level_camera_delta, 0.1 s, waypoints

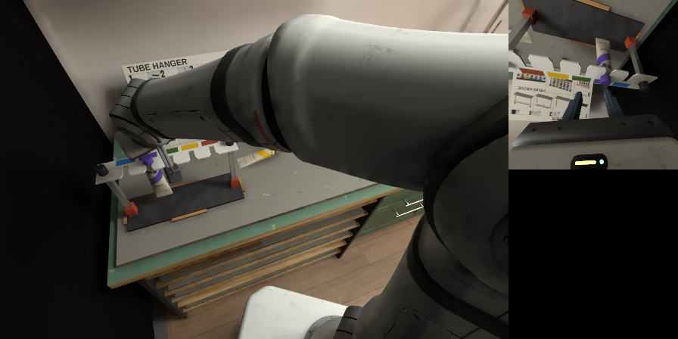R -225 363 390, -35 77 54, -79 7 -61, 41. Base. Head 14 49. Camera 624, 0 75 66, 100 0 0

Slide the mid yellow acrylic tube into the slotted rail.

R555513591492484469500 B500500500 E499500
